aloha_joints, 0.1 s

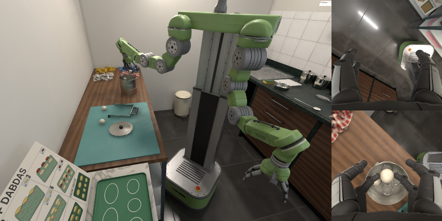R joints 94 36 41 32 110 133 -63, -46 -774 211, -34 -2 -94, -6 100 0, 86, tips 18 -51 146, 18 51 147, -18 24 148, -18 -24 147. L joints 44 -19 55 78 62 -150 108, 343 452 84, 0 0 -100, 0 -100 0, 126, tips 18 74 147, 18 -74 147, -18 -74 147, -18 74 147. Torso joints 714. Base. Camera 927 346 708, -68 -50 -54, -61 79 3
[0.773, -0.330, 0.955, 1.355, 1.080, -2.619, 1.878, 1.00, 0.018, 0.074, 0.147, 0.018, -0.074, 0.147, -0.018, -0.074, 0.147, -0.018, 0.074, 0.147, 1.642, 0.635, 0.712, 0.558, 1.922, 2.327, -1.102, 0.68, 0.018, -0.051, 0.146, 0.018, 0.051, 0.147, -0.018, 0.024, 0.148, -0.018, -0.024, 0.147, 0.714, 0.000, 0.000, 0.000]

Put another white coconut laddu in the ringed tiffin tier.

[0.773, -0.330, 0.955, 1.356, 1.079, -2.619, 1.877, 1.00, 0.018, 0.074, 0.147, 0.018, -0.074, 0.147, -0.018, -0.074, 0.147, -0.018, 0.074, 0.147, 1.643, 0.634, 0.695, 0.566, 1.937, 2.311, -1.085, 0.68, 0.019, -0.052, 0.146, 0.018, 0.050, 0.147, -0.018, 0.020, 0.147, -0.018, -0.021, 0.147, 0.714, 0.000, 0.000, 0.000]
